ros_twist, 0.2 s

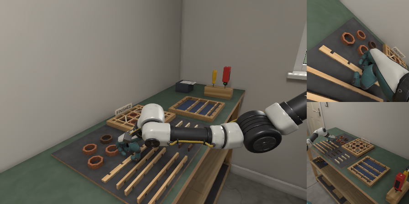R 585 -488 20, 0 -1 -100, 69 -72 1, 14, tips 17 26 106, 17 68 107, 6 43 74, -10 40 66, -21 39 60. Base. Camera 601 87 469, -19 -91 -36, -98 21 -2

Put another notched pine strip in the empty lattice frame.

twist: {linear: {x: -0.001, y: 0.004, z: -0.027}, angular: {x: 0.00, y: 0.00, z: 0.00}}
gripper: {position: 0.015}
thumb: {thumb_x: 0.000, thumb_y: 0.000, thumb_z: 0.000}
index: {index_x: 0.000, index_y: 0.000, index_z: 0.000}
middle: {middle_x: 0.000, middle_y: 0.000, middle_z: 0.000}
ring: {ring_x: 0.000, ring_y: 0.000, ring_z: 0.000}
little: {little_x: 0.000, little_y: 0.000, little_z: 0.000}
cmd_vel: {linear: {x: 0.000, y: 0.000}, angular: {z: 0.00}}
